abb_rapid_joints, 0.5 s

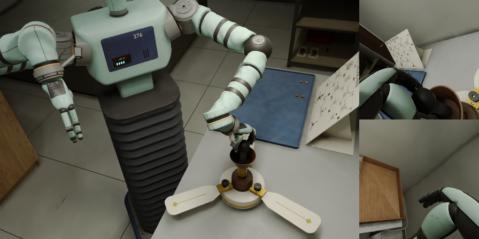R joints 99 78 -65 107 118 -101 84, 470 -239 1411, 0 0 -100, 100 0 0, 81, tips 13 -10 103, 18 89 104, 3 90 105. L joints 72 46 -83 92 127 -141 -142, 446 243 1073, 0 0 -100, 21 -98 0, 49, tips 13 -9 104, 17 -70 105, 3 -70 105. Torso joints 440. Base. Camera 1129 -182 1938, -71 22 -67, 38 92 -10
T_ROB_R: MoveAbsJ [99.1,78.1,-64.6,106.8,117.8,-101.2,84.1], vmax, fine, tool0;
T_ROB_R: g_MoveTo 80.6;
T_ROB_R: Set_thumb [12.6,-10.4,103.3];
T_ROB_R: Set_index [17.8,89.0,104.3];
T_ROB_R: Set_middle [3.4,89.6,105.3];
T_ROB_L: MoveAbsJ [72.4,45.6,-82.8,92.0,126.9,-140.9,-142.3], vmax, fine, tool0;
T_ROB_L: g_MoveTo 49.2;
T_ROB_L: Set_thumb [13.3,-8.5,104.1];
T_ROB_L: Set_index [17.5,-70.2,105.4];
T_ROB_L: Set_middle [3.4,-70.4,105.3];
Set_torso [440.2];
Set_base [0.0,0.0,0.0];

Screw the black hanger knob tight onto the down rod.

T_ROB_R: MoveAbsJ [99.2,78.1,-64.6,107.0,117.9,-101.2,84.3], vmax, fine, tool0;
T_ROB_L: MoveAbsJ [79.6,42.7,-92.9,69.1,155.7,-129.0,-114.3], vmax, fine, tool0;
T_ROB_L: g_MoveTo 49.4;
T_ROB_L: Set_thumb [13.2,-8.6,104.1];
T_ROB_L: Set_index [17.4,-70.0,105.5];
T_ROB_L: Set_middle [3.4,-70.4,105.1];
Set_base [-0.1,0.2,0.0];
